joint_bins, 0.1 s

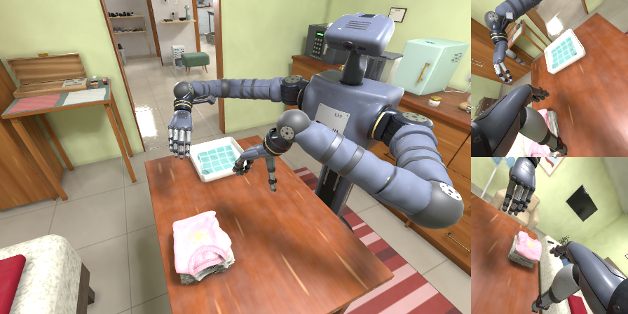R joints 76 61 -61 94 109 -55 -35, 593 -232 224, 25 25 -93, 47 81 35, 96, tips 15 -12 123, 21 105 124, 4 106 125, -13 107 121, -27 101 104. L joints 91 31 -72 100 97 -77 -20, 496 26 224, 13 12 -98, -5 99 11, 96, tips 15 12 123, 21 -106 124, 4 -106 126, -12 -107 122, -28 -105 102. Torso joints 571. Base. Camera 858 382 679, -49 -63 -60, -79 62 0

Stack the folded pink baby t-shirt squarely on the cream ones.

128 135 129 137 126 129 137 255 128 128 128 128 128 128 128 128 128 128 128 128 128 128 128 126 138 131 136 129 130 134 255 128 128 128 128 128 128 128 128 128 128 128 128 128 128 128 128 128 128 128
